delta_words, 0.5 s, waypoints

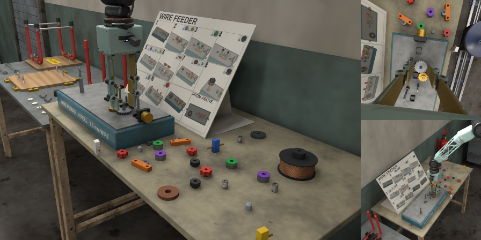R -182 375 1069, 0 100 0, -79 0 -61, 50. Base. Camera 1308, 0 38 92, 100 -1 0

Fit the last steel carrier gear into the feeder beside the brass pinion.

R right 28 up 98 near 17 cw 4
